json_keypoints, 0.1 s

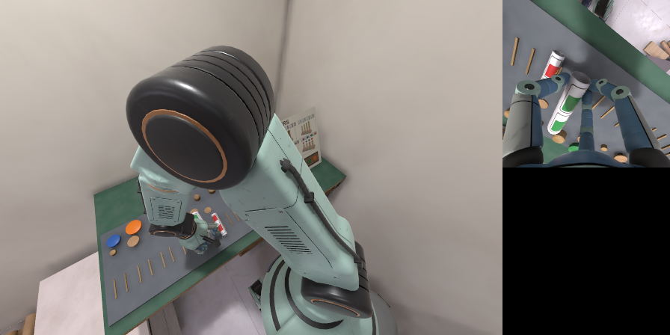R 280 205 55, -1 -16 -99, -5 99 -16, 22, tips 0 -36 147, 9 6 147, -8 7 147. Base. Camera 33 168 700, 53 -35 -77, -56 -83 0
{"arm": {"points": [281.3, 223.5, 173.2, 280.9, 183.8, 58.1, 278.8, 225.3, 51.4], "thumb": [0.0, -35.5, 146.8], "index": [9.1, 6.0, 147.3], "middle": [-8.5, 6.6, 146.7]}, "base": [0.0, 0.0, 0.000]}

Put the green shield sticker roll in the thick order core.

{"arm": {"points": [324.1, 213.4, 204.0, 318.9, 165.8, 93.1, 313.9, 191.7, 85.6], "thumb": [0.0, -24.4, 144.1], "index": [9.7, 1.0, 146.8], "middle": [-6.7, -0.9, 144.1]}}
